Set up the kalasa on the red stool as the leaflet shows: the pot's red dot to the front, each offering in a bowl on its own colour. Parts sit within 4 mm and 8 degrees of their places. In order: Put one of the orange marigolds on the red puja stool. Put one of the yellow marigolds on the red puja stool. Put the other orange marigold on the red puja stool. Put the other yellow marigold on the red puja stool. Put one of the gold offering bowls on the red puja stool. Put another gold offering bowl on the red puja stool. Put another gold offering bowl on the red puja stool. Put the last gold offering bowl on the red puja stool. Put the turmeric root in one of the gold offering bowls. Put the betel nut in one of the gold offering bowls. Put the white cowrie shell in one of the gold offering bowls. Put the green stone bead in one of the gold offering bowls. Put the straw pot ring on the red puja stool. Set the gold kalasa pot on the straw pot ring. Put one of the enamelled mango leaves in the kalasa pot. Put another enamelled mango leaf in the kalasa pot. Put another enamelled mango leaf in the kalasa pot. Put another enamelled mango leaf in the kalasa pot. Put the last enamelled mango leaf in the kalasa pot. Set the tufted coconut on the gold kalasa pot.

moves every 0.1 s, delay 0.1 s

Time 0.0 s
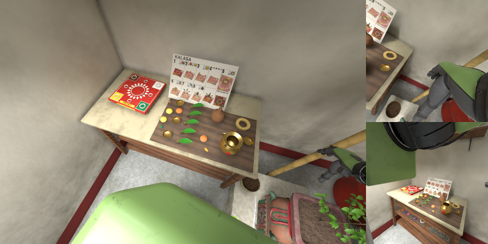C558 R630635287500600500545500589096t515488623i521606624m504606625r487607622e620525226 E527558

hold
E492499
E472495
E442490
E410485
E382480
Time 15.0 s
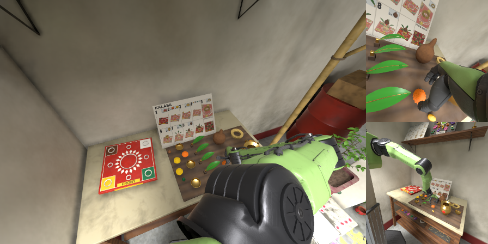C545 R565691361500600500528500596055t515512624i524582625m506582625r490540566e591585304 E450545

R499500501
hold
hold
hold
R500504499500501500500
R500509499
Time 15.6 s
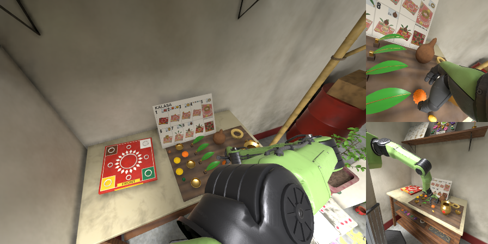C545 R564691361500600501527499596055t515512624i524582625m506582625r490540566e591585304 E450545

R501514498500502500500
R501517498500503500500t500505500i500496500m500496500
R501515499i500495500m500495500
R500510500500501500500t500505500i500495500m500495500
R499505500t500504500i500495500m500495500
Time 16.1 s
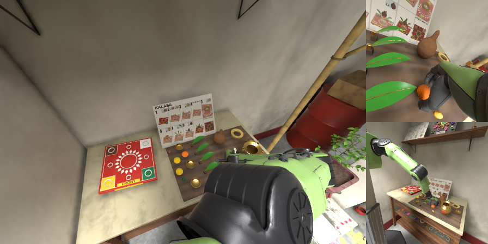C545 R565698360500600500531500595049t515515624i524579625m506579625r490540566e589595297 E450545

Rt500504500i500495500m500495500
R500500500t500504500i500495500m500495500
Rt500504500i500495500m500495500
Rt500504500i500495500m500495500
Rt500499500i500495500m500499500
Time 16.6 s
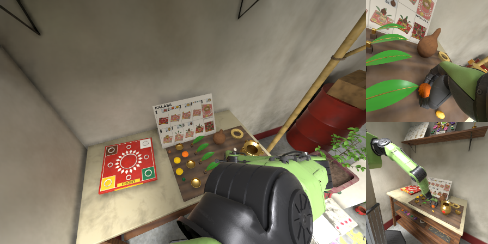C545 R565699360500600500531500595036t515520624i524571625m506571626r490540566e588597297 E450545

Rt500503500i500499500m500499500
Rt500508499i500499500m500497499r500500498
Rt501514498i499497499m500495498r500500497
Rt501512498
R500499500t501512498i499493499m500492498r500500497
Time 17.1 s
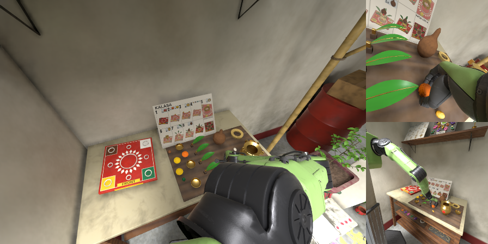C545 R565699360500600500531500595033t515522624i524570626m506570625r490540564e588597297 E450545

R500493500r500500497
R500485501m500493498
R501472505502500498500r500500497
R499461510503500496500
R485455513506499495500
